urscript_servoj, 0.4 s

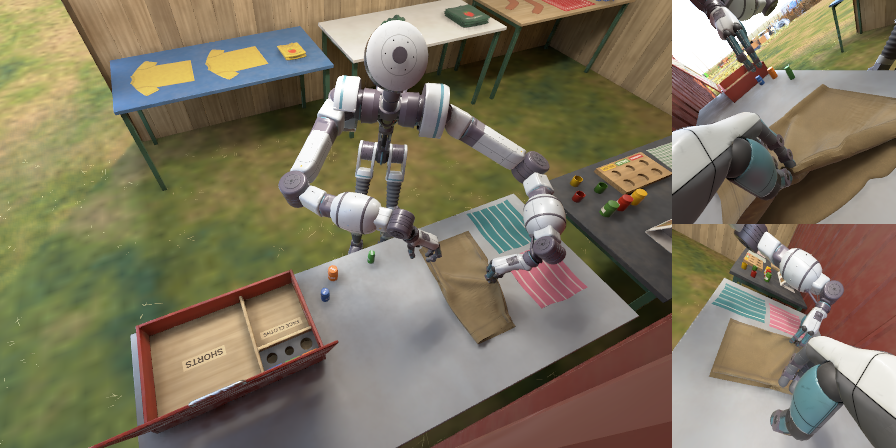R joints 100 18 -78 94 92 -65 -26, 639 194 199, 0 -1 -100, -12 99 -1, 40, tips 21 28 153, 30 88 155, 6 88 155. L joints 49 68 -23 87 105 -80 -74, 621 522 85, 0 0 -100, -22 97 0, 0, tips 23 -53 151, 36 -68 155, 6 -65 152. Torso joints 468. Base. Camera 1449 -23 1369, -61 -9 -78, -16 99 0
servoj([1.7495, 0.3160, -1.3611, 1.6429, 1.6103, -1.1325, -0.4498]) # right
rq_move(170) # right
set_thumb([0.021, 0.028, 0.153]) # right
set_index([0.030, 0.088, 0.155]) # right
set_middle([0.006, 0.088, 0.155]) # right
servoj([0.8465, 1.1844, -0.4073, 1.5142, 1.8409, -1.3986, -1.2969]) # left
rq_move(255) # left
set_thumb([0.023, -0.053, 0.151]) # left
set_index([0.036, -0.068, 0.155]) # left
set_middle([0.006, -0.065, 0.152]) # left
set_torso([0.468])
set_base([0.000, 0.000, 0.0000])

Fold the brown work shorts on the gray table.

set_middle([0.006, 0.088, 0.154]) # right
servoj([0.8439, 1.2120, -0.3865, 1.5049, 1.8670, -1.4253, -1.3107]) # left
set_thumb([0.025, -0.080, 0.139]) # left
set_index([0.029, -0.048, 0.145]) # left
set_middle([0.007, -0.060, 0.150]) # left
